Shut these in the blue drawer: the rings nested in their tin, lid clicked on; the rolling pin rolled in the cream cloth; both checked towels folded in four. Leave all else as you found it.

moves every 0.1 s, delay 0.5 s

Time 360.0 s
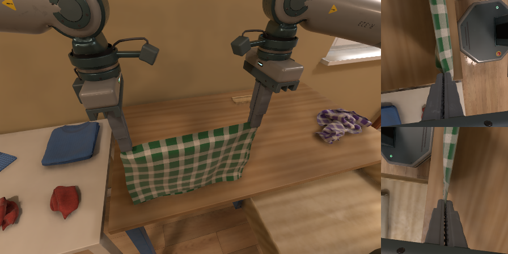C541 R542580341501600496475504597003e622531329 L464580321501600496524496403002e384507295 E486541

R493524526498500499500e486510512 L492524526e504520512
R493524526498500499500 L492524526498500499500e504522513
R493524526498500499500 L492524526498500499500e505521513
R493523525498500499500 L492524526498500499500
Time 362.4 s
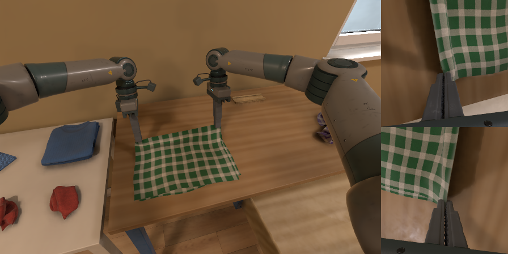C542 R529628393506597477476524594003e586556350 L451628373506597477524476406002e401548318 E486541

R498504505 L498504505
L498502502500500500500
hold
R500499500
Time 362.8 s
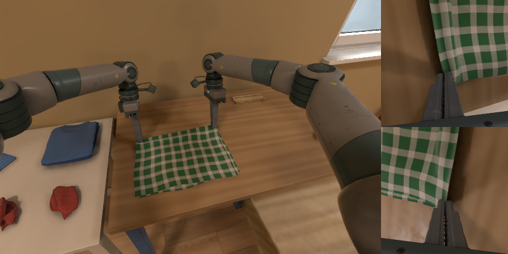C542 R527634399506597475476526594003e579559352 L449634379507597475524474406002e407553320 E486541

hold
R500499499
hold
R500499499500500499506 L499499499500500500510
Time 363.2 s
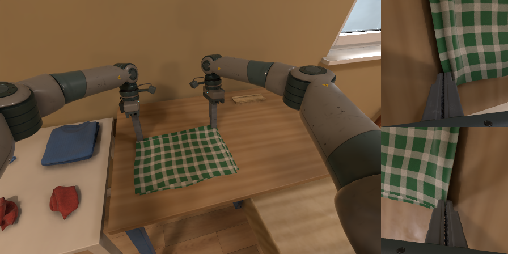C542 R527635401506597475476526594003e578560352 L449635381507597475524474406002e409554321 E486541

R499499501 L499499501500500500506
R498498503500500500506 L498499503500500500507
R498498504 L499499503
R498499504500500500508 L498499504500500500511
R498499504 L498499504
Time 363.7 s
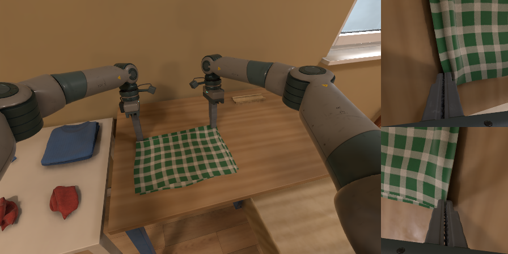C542 R527635401506597475476526594003e577560353 L449635381507597475524474406002e409555321 E486541

R498499504500500500507 L498499504500500500507
R498499504 L498499504
R498499503 L499498503
hold
